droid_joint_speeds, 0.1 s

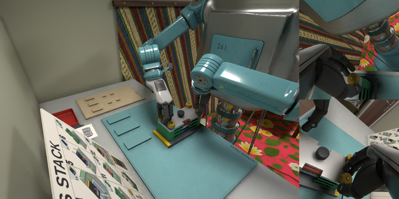R joints 54 26 -59 100 63 -69 -15, 451 -23 95, -1 -1 -100, 27 96 -1, 28, tips 15 25 124, 24 68 125, 6 68 125. L joints 64 26 -76 107 94 -79 -64, 312 29 97, 1 1 -100, 74 67 1, 29, tips 15 -25 124, 24 -69 125, 6 -69 125. Torso joints 322. Base. Camera 752 322 443, -49 -70 -52, -82 57 0

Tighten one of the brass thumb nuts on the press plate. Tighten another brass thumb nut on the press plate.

[0.42, -0.45, -0.12, -1.10, 1.22, -0.76, -2.51, 0.70, 0.000, 0.000, 0.000, 0.000, 0.000, 0.000, 0.000, 0.000, 0.000, -0.38, 0.58, 0.10, 0.95, -1.34, 0.86, 2.39, 0.70, 0.000, 0.000, 0.000, 0.000, 0.000, 0.000, 0.000, 0.000, 0.000, 0.000, 0.000, 0.000, 0.00]
